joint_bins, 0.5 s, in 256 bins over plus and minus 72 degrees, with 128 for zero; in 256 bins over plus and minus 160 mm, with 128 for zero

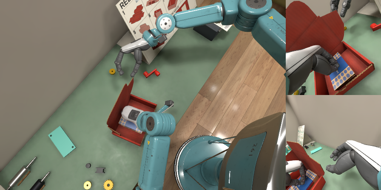R joints 91 47 -91 78 140 -31 1, 629 -139 128, -16 80 -58, 97 22 3, 27, tips 15 26 125, 21 68 126, 4 68 126. L joints 67 9 -65 98 22 -97 66, 539 -6 42, -3 -1 -100, -100 0 3, 0, tips 14 -43 123, 24 -46 124, 4 -48 124. Torso joints 222. Base. Camera 447 112 770, 13 -29 -95, -91 -42 0

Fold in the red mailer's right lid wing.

127 119 131 121 128 124 126 71 128 128 128 128 128 128 128 128 128 128 128 128 128 128 128 128 0 128 127 127 128 128 128 128 128 128 128 128 128 128
